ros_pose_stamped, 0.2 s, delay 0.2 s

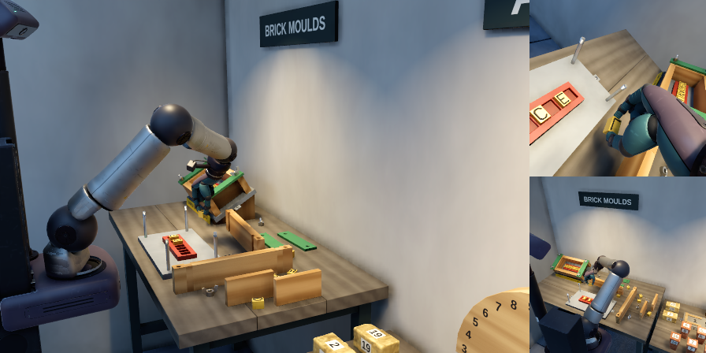R 484 242 110, 0 0 -100, -21 98 0, 13, tips 15 28 124, 16 67 125, 6 45 62, -10 42 56, -22 42 51. Base. Camera -68 -1269 575, 45 87 -22, 89 -46 -2
pose: {position: {x: 0.4835, y: 0.2424, z: 0.1101}, orientation: {x: 0.108, y: -0.994, z: 0.002, w: 0.001}}
gripper: {position: 0.0128}
thumb: {thumb_x: 0.0149, thumb_y: 0.0283, thumb_z: 0.1237}
index: {index_x: 0.0156, index_y: 0.0667, index_z: 0.1250}
middle: {middle_x: 0.0061, middle_y: 0.0454, middle_z: 0.0624}
ring: {ring_x: -0.0104, ring_y: 0.0421, ring_z: 0.0560}
little: {little_x: -0.0219, little_y: 0.0419, little_z: 0.0506}
base: {forward: 0.0000, left: 0.0000, turn_left: 0.000}

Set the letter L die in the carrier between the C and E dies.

pose: {position: {x: 0.4357, y: 0.2342, z: 0.1038}, orientation: {x: 0.449, y: -0.893, z: 0.000, w: 0.002}}
gripper: {position: 0.0000}
thumb: {thumb_x: 0.0163, thumb_y: 0.0374, thumb_z: 0.1215}
index: {index_x: 0.0169, index_y: 0.0578, index_z: 0.1228}
middle: {middle_x: 0.0061, middle_y: 0.0445, middle_z: 0.0629}
ring: {ring_x: -0.0106, ring_y: 0.0423, ring_z: 0.0559}
little: {little_x: -0.0212, little_y: 0.0410, little_z: 0.0511}
